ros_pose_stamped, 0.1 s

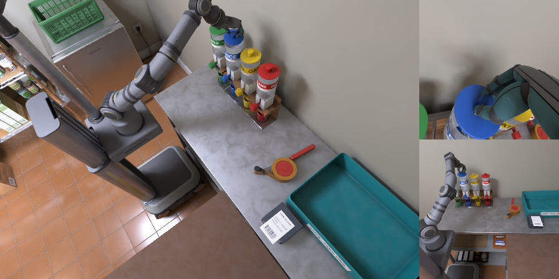R 638 -113 400, 23 22 -95, 72 -69 2, 15, tips 14 22 104, 18 49 105, 3 51 105. Base. Camera 131 -777 1082, 18 42 -89, 81 -58 -12
pose: {position: {x: 0.6377, y: -0.1133, z: 0.3997}, orientation: {x: -0.907, y: -0.388, z: -0.152, w: 0.056}}
gripper: {position: 0.0150}
thumb: {thumb_x: 0.0139, thumb_y: 0.0224, thumb_z: 0.1042}
index: {index_x: 0.0178, index_y: 0.0488, index_z: 0.1049}
middle: {middle_x: 0.0032, middle_y: 0.0512, middle_z: 0.1053}
base: {forward: 0.0000, left: 0.0000, turn_left: 0.000}

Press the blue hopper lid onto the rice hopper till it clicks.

pose: {position: {x: 0.6397, y: -0.1118, z: 0.3861}, orientation: {x: -0.911, y: -0.395, z: -0.119, w: 0.010}}
gripper: {position: 0.0001}
thumb: {thumb_x: 0.0133, thumb_y: 0.0410, thumb_z: 0.0982}
index: {index_x: 0.0163, index_y: 0.0376, index_z: 0.1008}
middle: {middle_x: 0.0038, middle_y: 0.0437, middle_z: 0.1023}
